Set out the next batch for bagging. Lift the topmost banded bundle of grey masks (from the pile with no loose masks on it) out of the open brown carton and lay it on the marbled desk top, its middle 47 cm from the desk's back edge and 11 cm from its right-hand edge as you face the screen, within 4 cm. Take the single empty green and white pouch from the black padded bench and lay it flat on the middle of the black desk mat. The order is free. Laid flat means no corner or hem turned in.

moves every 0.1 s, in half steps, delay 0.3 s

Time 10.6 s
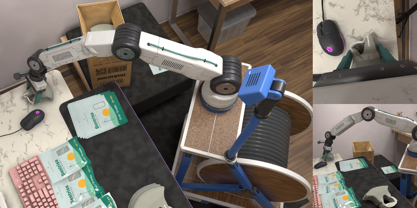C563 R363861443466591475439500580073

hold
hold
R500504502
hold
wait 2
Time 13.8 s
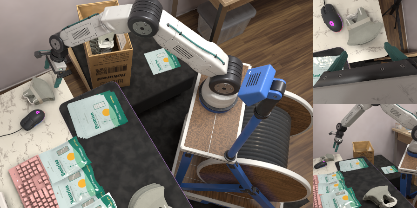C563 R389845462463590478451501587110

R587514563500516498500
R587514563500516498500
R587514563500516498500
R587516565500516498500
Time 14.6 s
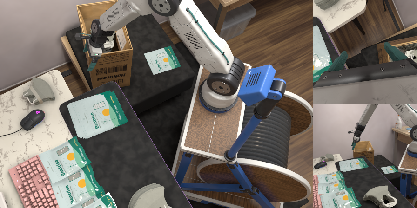C563 R427850490460591487474503596110

R587516565500516498500
R587516563500516498500
R587516563500516498500
R587514565500516498500
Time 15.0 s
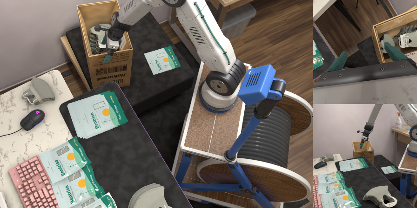C563 R444852503459590490484504599110

R587514565500516498500
R589516563500516498500
R587518563500516500500
R587524563500516500500
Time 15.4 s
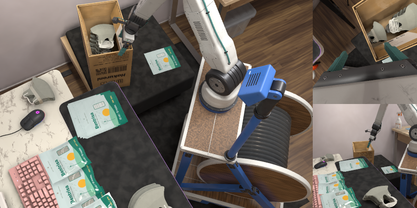C563 R463855517459591494497505600110

R585528564500518498500
R583536562498518498500
R580544558498518500500
R576554557500518500500
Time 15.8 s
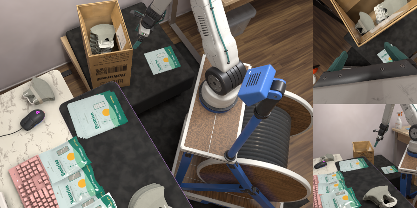C563 R484859533458591500510505599110

R574560555500518500500
R569568552498518500500
R565572548498516502500
R560580545500516502500
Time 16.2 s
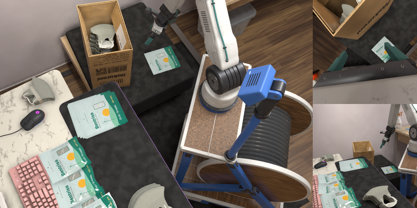C563 R502869546458591504524506597110

R556584541500518502500
R551588538498518502500
R549592536498516502500
R547594534500516502500
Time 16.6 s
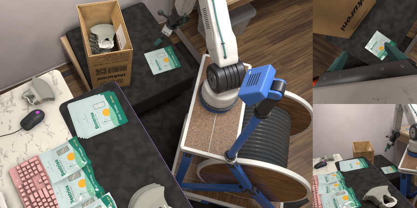C563 R516886556458590508536508593110

R545592535500516502500
R543584533498514502500
R538576529498514502500
R529558520500510500500
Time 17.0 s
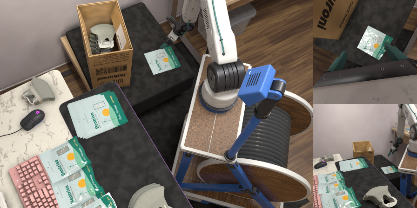C563 R526906564457590513547510588110

R518538514500506500500
R509520507
hold
hold
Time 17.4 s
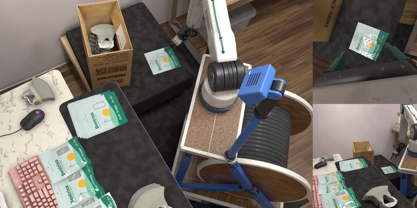C563 R534920570457589515554512583110

hold
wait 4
R496508499497508504466
R492514499491514511500
R490522499484520518500
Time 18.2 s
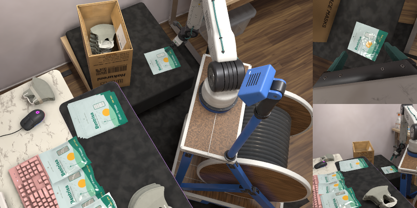C563 R534921570457589515555512583110

R486528498479528523500
R482530500477534525500
R482532500475536527500
R482534500476536529500
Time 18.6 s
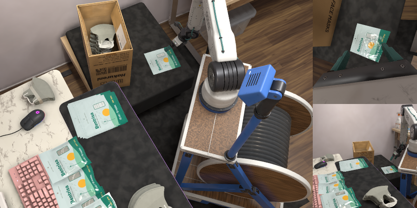C563 R533924570452587514561522576080

R482534500476536531500
R482532502476536529500
R482532502474536530500
R482532502476536529500
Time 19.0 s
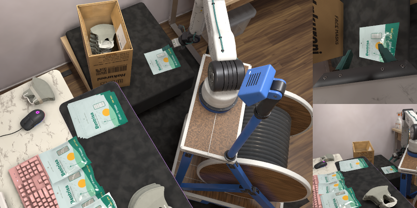C563 R529931570439578513571548552076

R484534504476536529500
R484534504476536529500
R484532504475534527500
R486528504479530525500
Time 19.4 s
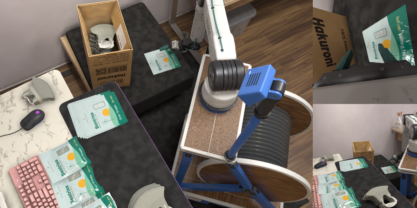C563 R525937571426565518568571520076

R490526503484524518500
R494528501491516511500
R498530500497508506500
R500530500498502502500
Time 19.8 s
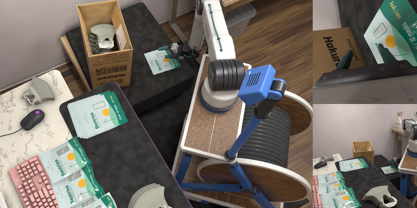C563 R522944572420553527553584490076

R502526502
R515516508
R528508515
R539506521
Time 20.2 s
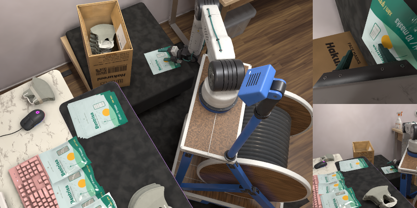C563 R521949572419550530547587483076

R545506524
R548506526
R550506528
R550506528
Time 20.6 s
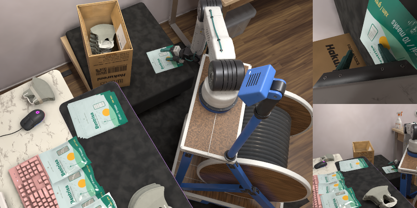C563 R526951575419549530546587483075

R548504526
R539504521
R528506517
R517506510
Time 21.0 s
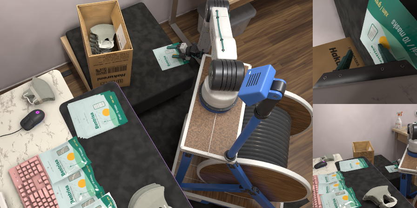C563 R536951581418549530546587483075

hold
hold
hold
hold
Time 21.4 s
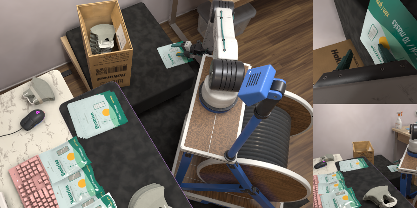C563 R542951584418549530546587482075

hold
R508488497
R519472493502500500500
R545472486502500504500
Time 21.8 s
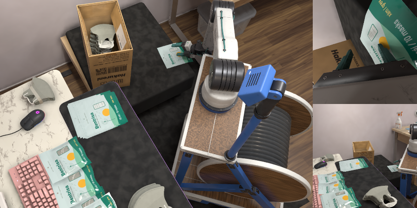C563 R543951584418549530546587482075

R569486473503500508500
R590494466503500510500
R598498463504500512500
R598502465504500512500
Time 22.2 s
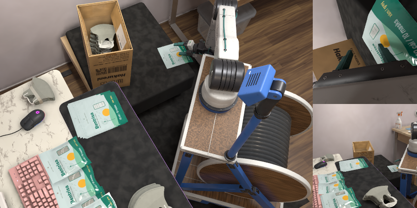C563 R548947583418548531545587483076

R588508466506500511500
R561530476506500513500
R531552488506498517500
R507564495506498517500
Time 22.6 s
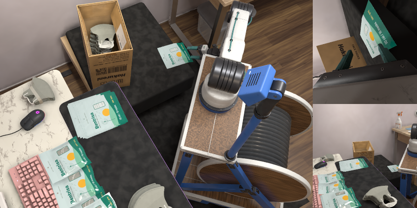C563 R568946575415541532538591485076

R494562501506500513500
R477542509503502510500
R464520515
R456508518
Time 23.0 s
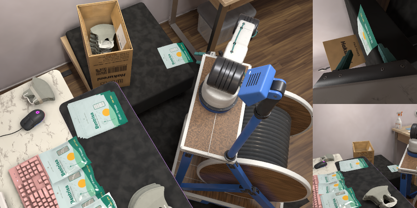C563 R577955571410529533527596490076

R454504518
R462502515
R469502512
R481502509
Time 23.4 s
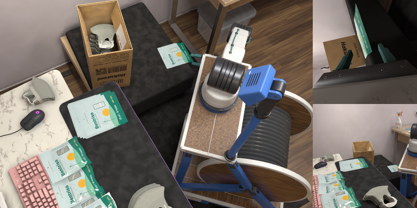C563 R570961574409524534523597492076

hold
hold
hold
R500502500500500500460
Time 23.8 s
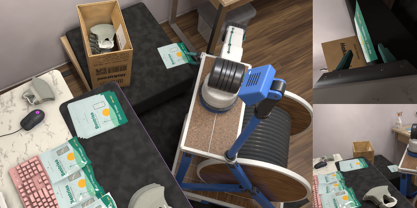C563 R563961577409524534523597491076

R500502500500500500460
R500502500500500500460
R500502500500500500460
R500502500500500500460
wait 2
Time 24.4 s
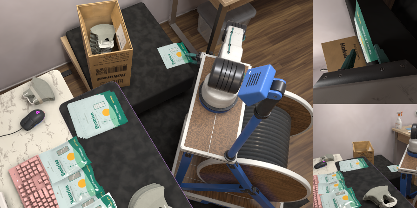C563 R563961577409524534523597491040

hold
hold
hold
R500492500
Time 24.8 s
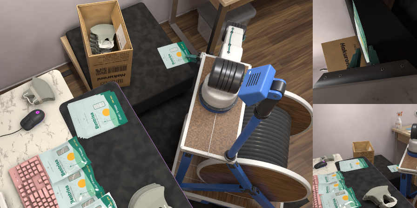C563 R563961577409525534523597491010

R502474500
R496450499500500498500
R486426498497500494500
R471412498494498489500
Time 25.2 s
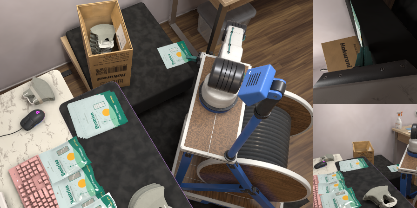C563 R563960577409525534523597491002

R457406495493498481500
R451404492493498477500
R448402491491498479500
R450400490492496483500
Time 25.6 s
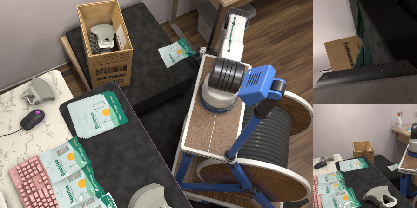C563 R561947576410528534526596490002

R454398488494496487500
R458396485497494490500
R461394481497492494500
R463394481500492498500
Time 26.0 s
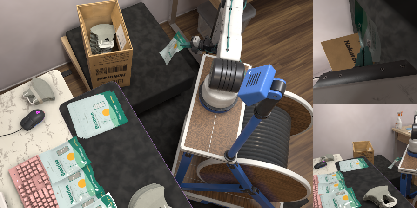C563 R549923574416545531543589484002

R463392481500492500500
R463392481500492502500
R463392479500492502500
R465392478500492502500
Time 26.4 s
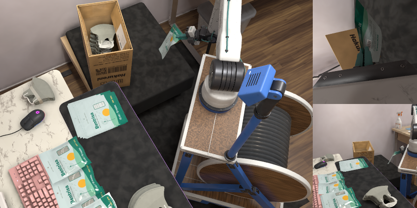C563 R540899571418550526548586485002

R465392478500492500500
R463392479498490500500
R461392477498490500500
R462396473500490500500
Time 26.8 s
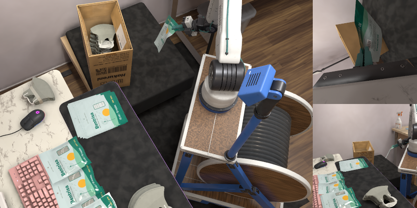C563 R532875566416550522548587488002

R457400463500488502500
R452404456500486502500
R449410446500484500500
R447420434500482500500
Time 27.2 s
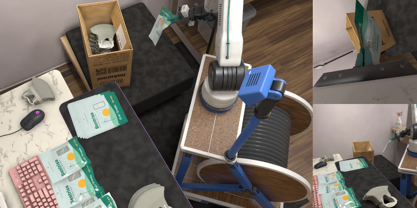C563 R524851561415551516550586491002

R442430425500480502500
R439440417500478502500
R440452409500476500500
R439462403500476500500
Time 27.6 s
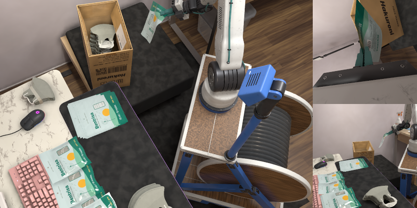C563 R513831549414550506550586497002

R439474401498476500500
R438482397498474500500
R440486397500474502500
R440486397500474502500
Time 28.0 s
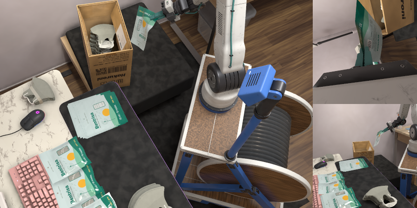C563 R499819529414550492550586505002

R440488397500474500500
R440488397500474500500
R442488397500476500500
R442488395500476500500
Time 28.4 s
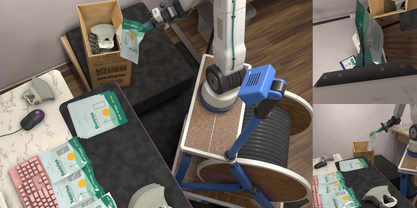C563 R486815507417550475548587514002

R444488394500474502500
R448490394498474502500
R454492391498474500500
R459494386500474500500
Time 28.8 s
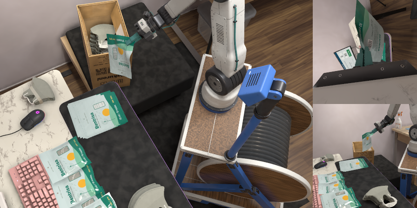C563 R473812483423551461545586523002

R467498385500474500500
R475500382500472500500
R483502381500472502500
R491504380498474502500
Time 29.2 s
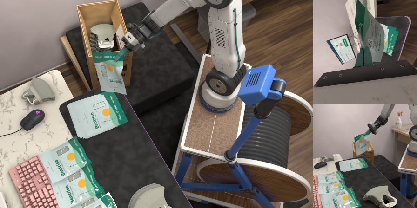C563 R463809459432550446539586531002

R499508381498474500500
R505510380500474500500
R511512382500474500500
R515514381500474500500
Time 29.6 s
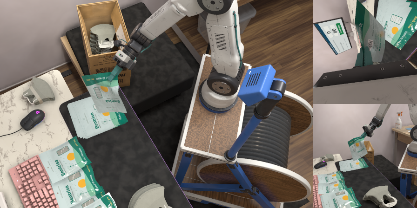C563 R459809433444550434532587538002

R517514381500474500500
R519514381498476500500
R519514383498476500500
R518514389500476500500
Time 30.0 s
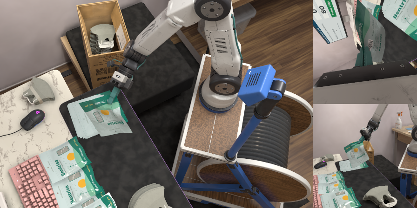C563 R461811407458550424524586544002

R515512399500478500500
R512510420500482500500
R507510447500488500500
R504506469500494502500
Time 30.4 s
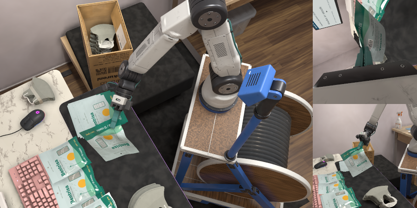C563 R465813384471550418517587547002

hold
hold
hold
hold
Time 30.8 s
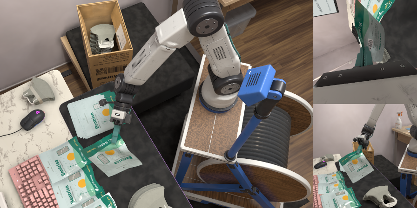C563 R468815368481550416511586549002

hold
hold
R501516508498500500500
R505530520494500501500
R506546531492500501500
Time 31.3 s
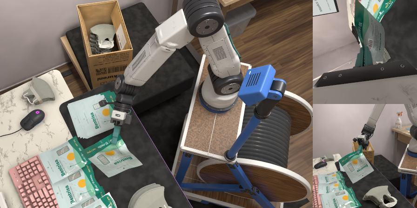C563 R468815368481550416511586549002

R509558539492498503500
R510566543492500501500
R510566545492500501500
R510566545490500503500
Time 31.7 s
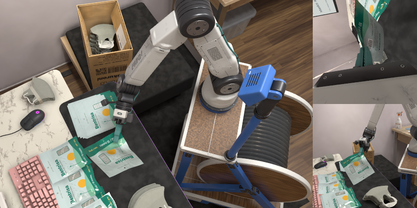C563 R469822373481546414510589545002

R510568545490500503500
R510566543492500501500
R510562543492500501500
R509554537492500503500
